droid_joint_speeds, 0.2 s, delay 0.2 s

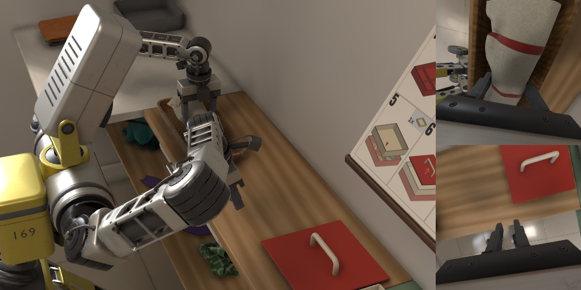R joints 145 37 -119 124 -70 71 -103, 378 -124 130, 34 0 -94, 0 -100 0, 24. L joints 125 58 -123 94 -73 87 -58, 455 340 57, 0 0 -100, 100 3 0, 68. Torso joints 231. Base. Camera -79 -1199 1045, 30 78 -55, 94 -35 1

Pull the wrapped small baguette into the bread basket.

[0.00, -0.01, 0.00, -0.01, 0.00, 0.00, 0.00, 0.79, -0.03, 0.00, 0.00, -0.01, -0.01, -0.02, 0.00, 0.40, 0.000, 0.000, 0.000, 0.00]
